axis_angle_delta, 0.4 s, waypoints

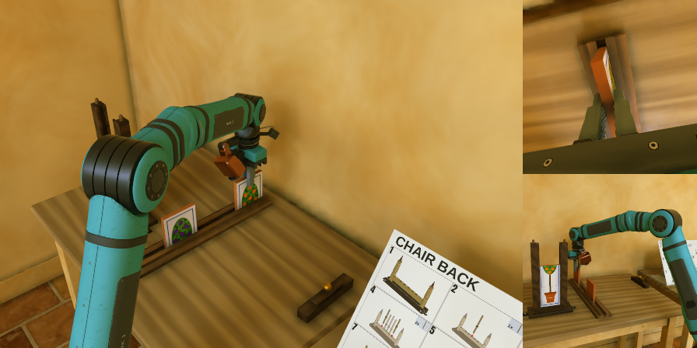R 741 447 98, 0 0 -100, 12 -99 0, 12. Camera 56 -557 911, 49 68 -55, 81 -59 0

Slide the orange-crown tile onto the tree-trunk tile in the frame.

position: -1.5 1.0 5.1; rotation: -0.01 -0.07 -1.00 5.1; gripper: 0.0
